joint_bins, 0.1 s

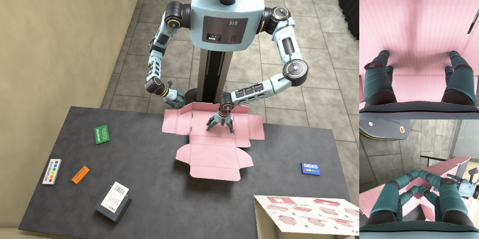R joints -15 26 4 118 69 -94 -76, 330 -176 811, -2 67 -74, -2 74 67, 0, tips 19 -6 131, 19 7 130, -19 5 130, -19 -8 130. L joints 82 20 -116 95 70 -62 -6, 437 47 767, 13 0 -99, -1 100 0, 112, tips 19 66 131, 19 -66 131, -19 -66 131, -19 66 131. Torso joints 691. Base. Camera 961 -89 1807, -47 -8 -88, -12 99 -3

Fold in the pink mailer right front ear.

134 126 121 125 124 129 132 1 128 128 128 128 128 128 128 128 128 128 128 128 128 128 128 128 128 128 128 230 128 128 128 128 128 128 128 128 128 128 128 128 128 128 128 128
